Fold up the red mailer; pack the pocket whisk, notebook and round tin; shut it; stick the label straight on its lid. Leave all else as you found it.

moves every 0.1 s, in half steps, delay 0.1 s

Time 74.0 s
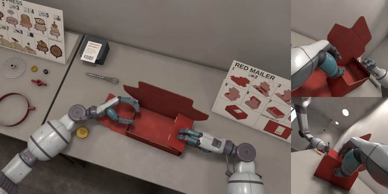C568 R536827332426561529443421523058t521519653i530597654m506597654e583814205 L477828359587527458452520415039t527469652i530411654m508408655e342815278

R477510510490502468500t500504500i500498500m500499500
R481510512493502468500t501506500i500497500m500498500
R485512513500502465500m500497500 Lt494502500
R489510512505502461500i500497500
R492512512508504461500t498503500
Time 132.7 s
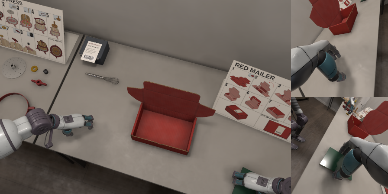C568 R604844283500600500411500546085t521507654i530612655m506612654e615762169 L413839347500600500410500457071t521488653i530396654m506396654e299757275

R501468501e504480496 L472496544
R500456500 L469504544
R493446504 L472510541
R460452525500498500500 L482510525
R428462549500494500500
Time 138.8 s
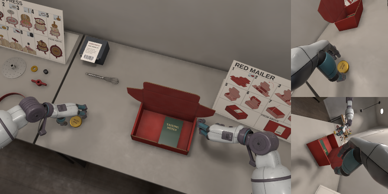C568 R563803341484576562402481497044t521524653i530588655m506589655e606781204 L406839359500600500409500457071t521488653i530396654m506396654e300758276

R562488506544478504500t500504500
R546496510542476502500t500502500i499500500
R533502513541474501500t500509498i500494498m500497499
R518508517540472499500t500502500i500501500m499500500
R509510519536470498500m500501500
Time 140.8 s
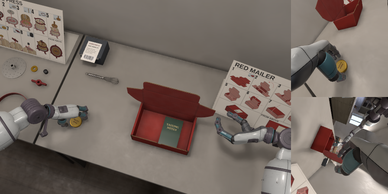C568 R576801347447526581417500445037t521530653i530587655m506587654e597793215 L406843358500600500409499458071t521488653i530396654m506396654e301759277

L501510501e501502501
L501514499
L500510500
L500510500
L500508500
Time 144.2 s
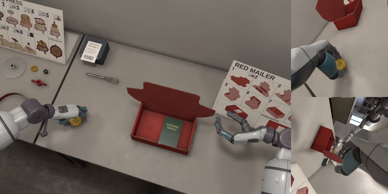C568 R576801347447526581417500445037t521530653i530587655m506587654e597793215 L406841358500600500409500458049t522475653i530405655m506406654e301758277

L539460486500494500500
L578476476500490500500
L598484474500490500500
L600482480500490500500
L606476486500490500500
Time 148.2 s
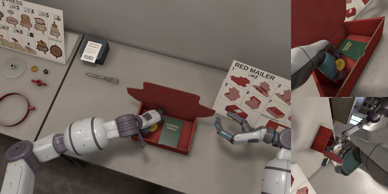C568 R576801347447526581417500445037t521530653i530587655m506587654e597793215 L499844351500600500427500431061t522480653i530398655m505400654e368803306

L500456500t499502500i500503500m500502500
L501426501t499499500i500502500m500501500
L499410499t500494499i500505500m500502500e503464527
L493400490t500501500i500502500m500502500e498460528
L482406486t500499500i500502500m500501500e490464522
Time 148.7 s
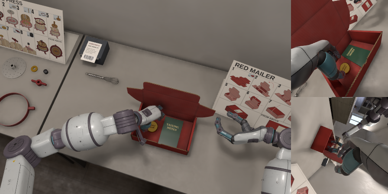C568 R576801347447526581417500445037t521530653i530587655m506587654e597793215 L498828351500600500427500431056t522477653i530401655m505401654e369798310

L452428500501496501500t500495500i500504500m500503500e466466509
L421446520501494501500t500498500i500503500e436464498
L402462532501492501500t500497500i500505500m500505500e420464489
L396468537501492501500t499498500i500506500m500506500
L397470541500492503500m500508500
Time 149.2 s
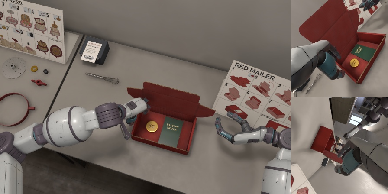C568 R576801347447526580417500445037t521530653i530587655m506587654e597793215 L481811355500600502431501428049t522475653i530406655m506406654e357789312

L400470541500492503500t500496500i500505500m500505500
L405476547501492501500i500505500m500505500
L411484556501490501500t500497500i500505500m500505500
L416496568501488501500t500497500i500505500e451470482
L421504577503488503500t500497500i500504500m500504500e463474485
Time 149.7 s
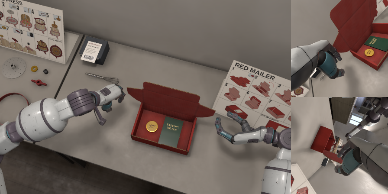C568 R576801347447526581417500445037t521530653i530587655m506587654e597793215 L456805368498600503437501423036t521471653i530415655m506415654e337780306

L428510584504488502500t500496500e474482489
L433514587504488502500t499500500i500501500m501500500
L439522590504486502500t500496499i500503499m500501499
L447526591504484502500t500499500i500501500m500501500
L460536590505484503500t500498500i500501500m499500500
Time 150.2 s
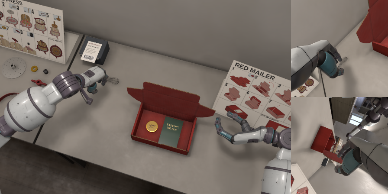C568 R576801347447526581417500445037t521530653i530587655m506587654e597793215 L437809391496600505446502416028t521467653i530419654m506418654e331776304

L471544591505484503500t500494499i500503499m500501500
L482552591505482503500t500500501i500499500m500500501
L491558586507482505500t500501501e547520522
L497562565505486503500
L498564542507490502500
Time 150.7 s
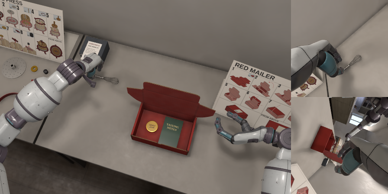C568 R576801347447526581417500445037t521530653i530587655m506587654e597793215 L431822415493600507460503409027t521466654i530419654m506418655e341780308

L499562520
L503556506
L503538500
L501526499
L501510499
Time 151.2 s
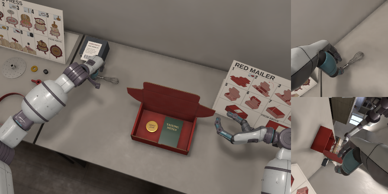C568 R576801347447526581417500445037t521530653i530587655m506587654e597793215 L431836419492599508463505407027t521466654i530418654m506418655e345786308

L501504499
hold
hold
L500502500
L501508501
L501510501500502500500
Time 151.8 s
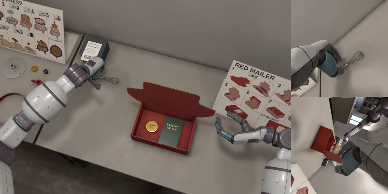C568 R576801347447526581417500445037t521530653i530587655m506587654e597793215 L431837419492599509463505407027t521466654i530418654m506418655e345786307

L501512501
L500512503500502500500
L500512500
L500512500
L500512500
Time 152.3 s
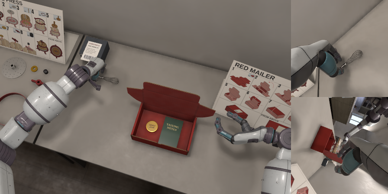C568 R576801347447526581417500445037t521530653i530587655m506587654e597793215 L431840419492599509461505408027t521466654i530418654m506418655e346787307

L500512500
L500512500
L500512500
L500512500
L500510500
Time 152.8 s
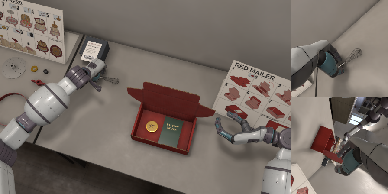C568 R576801347447526581417500445037t521530653i530587655m506587654e597793215 L431843419492599509461505408027t521466654i530418654m506418655e347789307

L500510500
L499510501
L499512501
L500514500
L499502501t500500499
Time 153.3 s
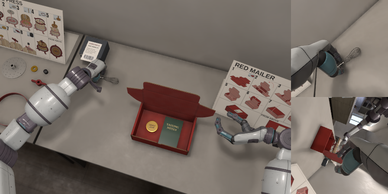C568 R576801347447526581417500445037t521530653i530587655m506587654e597793215 L431845419492599509461505408027t521466654i530418654m506418655e347789306

hold
hold
L500500500
hold
hold
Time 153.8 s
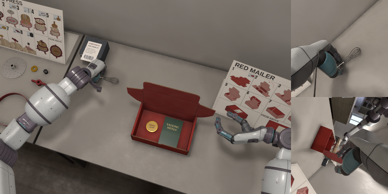C568 R576801347447526581417500445037t521530653i530587655m506587654e597793215 L431845419492599509461505408027t521466653i530418654m506418655e347789306

L500502500i500501500m500502499
Lt500497500i500504500m500504499
R500500500 L499504499t500497501m500506500
L500506500i500504500
Lt500496500i500504500m500505500
Lt500495500i500504500m500506500
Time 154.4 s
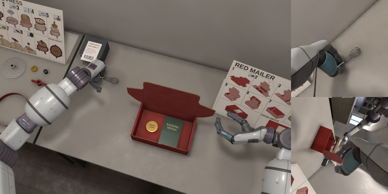C568 R576801347447526581417500445037t521530653i530587655m506587654e597793215 L431845419492599509461505408020t521464654i530423654m506424655e347789306

Lt501494500i500504500m500505500
Lt501494500i500505500m500505500
Lt501493500i500505500m500506500
Lt501493500i500505500m500506500
Lt501496499i500501500m500501499
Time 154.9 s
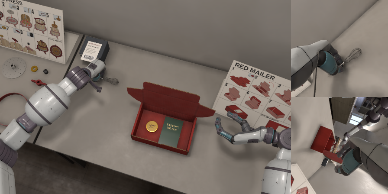C568 R576801347447526581417500445037t521530653i530587655m506587654e597793215 L431845419492599509461505408008t521459654i530429655m506432655e347789306

Lt501491497i500503498m500501498
Lt502486495i500506497m501503497
Lt502483495i500509497m501505498
Lt502485495
hold
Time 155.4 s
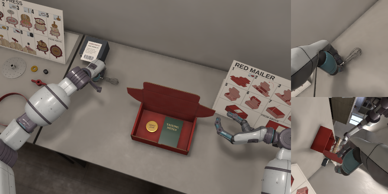C568 R576801347447526581417500445037t521530653i530587655m506587654e597793215 L431845419492599509461505408006t521457653i530430654m506432655e347789306

hold
L500500500
L500494500
L500482500
L500468500
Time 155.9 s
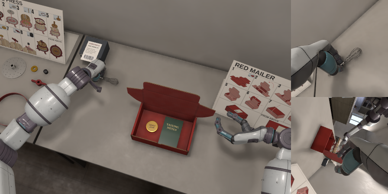C568 R576801347447526581417500445037t521530653i530587655m506587654e597793215 L431844419492599509461505408006t521457653i530430655m506432655e347789306

L500454500
L500450500
L500466500
hold
hold
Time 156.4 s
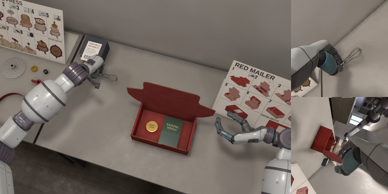C568 R576801347447526581417500445037t521530653i530587655m506587654e597793215 L431835419492599509461505408006t521457653i530430655m506432655e345786307

hold
L505494485
L510486467m500506497
L514480450
L516478434
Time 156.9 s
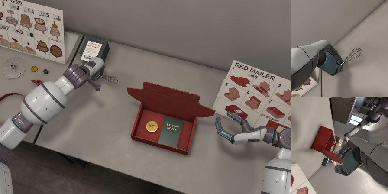C568 R576801347447526581417500445037t521530653i530587655m506587654e597793215 L433833415492599509461506408006t521457653i530430655m506432655e344786307

L523472418500500500500e466494480
L531466403e466492480
L537466397500498500500e474498483
L544470399500498500500e488504487
L552472402500498500500e502510493
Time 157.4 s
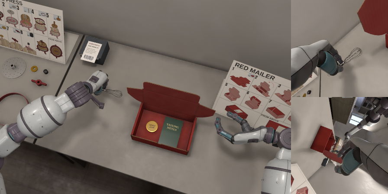C568 R576801347447526580417500445037t521530653i530587655m506587654e597793215 L440824391493599511462508408006t521457653i530430655m506432655e336785301

L562474407501498499500e515516502
L569480409e529524509
L574480412501498501500e542528514
L577478415503498500500e554528516
L579482418503498500500e563532519
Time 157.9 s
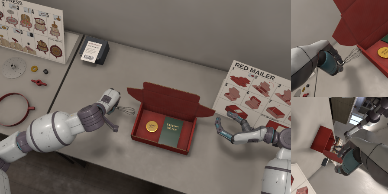C568 R576801347447526581417500445037t521530653i530587655m506587654e597793215 L457818366494599514464511407006t521457653i530430655m506432655e341790302

L586486431503498500500e577536523
L592492447503498500500e591536523
L602500464504496499500e602534524
L609506477506496497500e609532523
L613510488507496499500e614528522
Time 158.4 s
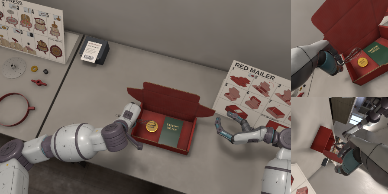C568 R576801347447526581417500445037t521530653i530587655m506587654e596793215 L481815352495598518467515407006t521457653i530430655m506432655e362799307

L612512493e612522517
L604514496506498497500e600516510
L588522496506498497500e582516502
L558542499504498499500e549518491
L530560503e518522484
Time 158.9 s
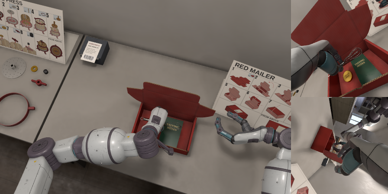C568 R577801347447526581417500445037t521530653i530587655m506587654e597793215 L508820350495597522470519407006t521457653i530430655m506432655e389805310

L511572506e495524480
L501574507e487522479
L497562505e485518481
L498548504501500499500e489514485
L500538500e492512488
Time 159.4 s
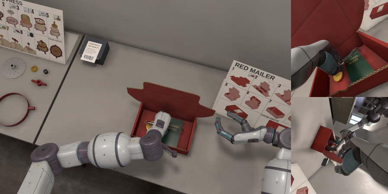C568 R576801347447526581417500445037t521530653i530587655m506587654e597793215 L510837351495597522470520407006t521457653i530430655m506432655e391810306

L500526500t502489497i499507497m500504498e493508493
L500512500t501496499i500502499m500501499
Lt500501500i500499500m500499500
L499508501
L499508501t500501500i500499500m500499500
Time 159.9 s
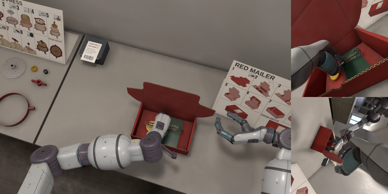C568 R576801347447526581417500445037t521530653i530587655m506587654e596793215 L510841351496597523470521407009t521459653i530428655m506431654e390812304

Lt500501500m500499500
Lt500503500i500497500m500497500
Lt500507500i500492500m500491500
Lt501507500m500490500
Lt501504500m500493500
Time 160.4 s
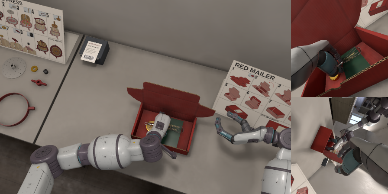C568 R576801347447526581417500445037t521530653i530587655m506587654e596793215 L510842351496597523470520407020t521464653i530423655m506424654e390812304

hold
hold
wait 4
L500480500
L501458499
L501432499
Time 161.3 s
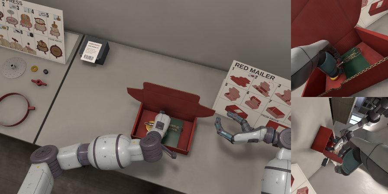C568 R576801347447526581417500445037t521530653i530587655m506587654e597793215 L510840351496597523470520407026t521466653i530420655m506419655e390812304

L499420496t500499500e510474526
L494410481t500498500e507472526
L489412467501500499500t500499500i500499500m500499500e506478519
L490406471509500495500e502478517
L492402488519500491500t500501500i500498500m500499500e496476520
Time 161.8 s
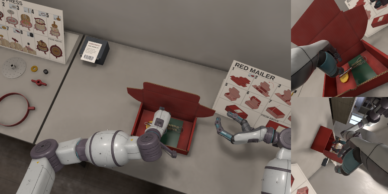C568 R576801347447526581417500445037t521530653i530587655m506587654e597793215 L509819348497597524470522407025t522465653i530420655m506419655e392806309

L496396501525502489500t500502500i500498500m500498500e492472521
L495398507526502487500m500499500e492472521
L497396511525502486500t500503500i500497500m500497500e492470521
L497400511525502486500t500501500i500499500m500499500e493470519
L496402514526500487500t500503500i500497500m500497500e493470519
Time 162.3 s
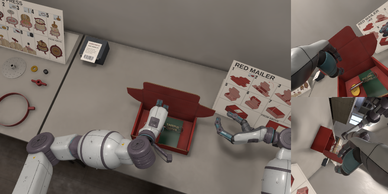C568 R576801347447526581417500445037t521530653i530587655m506587654e597793215 L508792348508590543473543414030t521467653i530417655m506417655e390799314

L498410515523500487500t500501500i500499500m500499500e495472518
L504424526518502490500t500503500i500498500m500497500e499474517
L508442539512502495500e503474516
L510460544506500497500m500499500e506476513
L511474542e508482512
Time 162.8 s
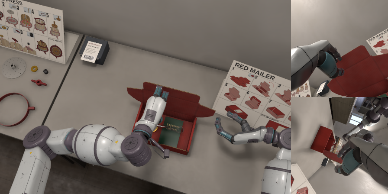C568 R576801347447526581417500445037t521530653i530587655m506587654e597793215 L508769355517580558477561424036t521470653i530414655m506413655e390791319

L508486530e505488509
L506490519
hold
hold
hold
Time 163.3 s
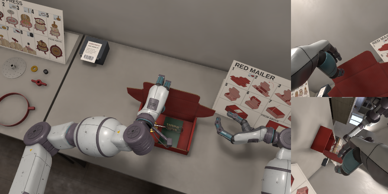C568 R576801347447526581417500445037t521530653i530587655m506587654e597793215 L510764362517579559477561424037t521471653i530414655m506413655e391788322

hold
L504514510t500499500i500501500
L505526520t500498500i500502500m500502500
L506532524t500496500m500501500
L506530524t501491499i500505499m500503499
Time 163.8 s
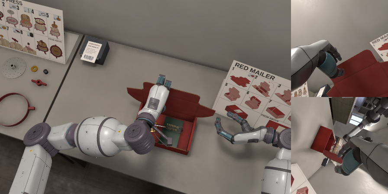C568 R576801347447526581417500445037t521530653i530587655m506587654e597793215 L511767364517579559477561424035t521470653i530415655m506414655e391789321

L506532522t500498500i500502500m500502500
L506528519t500496499i500504499m500503499e490506495
L504518513t500502500i500500501m500501500
L501506504501500499500t500498500i500503500m500503500
L499504499501500499500m500504501
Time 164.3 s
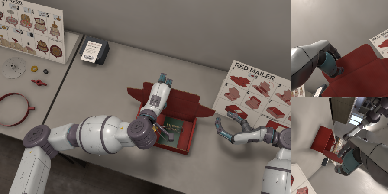C568 R576801347447526581417500445037t521530653i530587655m506587654e597793215 L513774369517579559477561424025t522464653i530419654m506417654e390791319

Lt500497501i500505500
L499500499503500500500t500497500i500504500m500505500
Lt500496500i500505500m500506500
L500500497501500499500t500496500i500505500m500506500
L500500497501500499500t499496500i500505500m500505500
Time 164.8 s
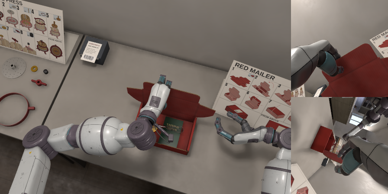C568 R576801347447526581417500445037t521530653i530587655m506587654e596793215 L512775369518578560478563425016t522461653i530424655m506424655e389792319

L499500499503500500500t499496500i500505500m500506500
L499500499503500500500t500501500i500501500m500506500
L499502499m500506500
L499502496504500499500t500494499i499505499m500501499
L495506483509500498500t501485496i499511497m500502498
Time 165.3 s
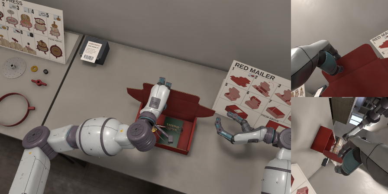C568 R576801347447526581417500445037t521530653i530587655m506587654e597793215 L512774368518577561478564426009t522459653i530428655m506433655e389793319

L492508473513500496500t502477492i499516494m501505496
L491512466517500495500t502477491i500516493m501507496e477518486
L491514463519500494500t502478492i500513495
L489514464519500494500m500507497
L490516468520500495500
